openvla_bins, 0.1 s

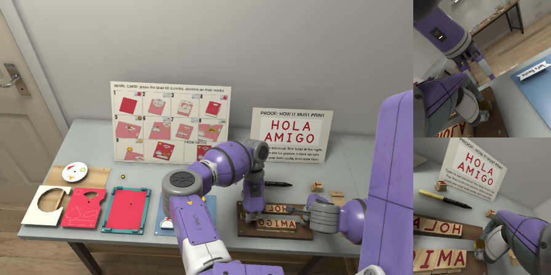R 319 258 938, -6 67 74, 47 -64 61, 11, tips 15 27 124, 16 63 125, 6 45 63, -10 43 56. L 128 247 936, -4 67 74, -10 -74 66, 10, tips 14 -30 124, 15 -65 125, 7 -45 63, -10 -43 56. Base. Camera 894, 5 -67 -74

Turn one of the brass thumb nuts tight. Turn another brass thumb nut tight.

128 128 128 128 135 135 0 128 124 129 128 131 129 128 128 128 128 128 128 128 128 128 128 135 135 0 129 132 129 128 123 130 128 128 128 128 128 128 128 128 128
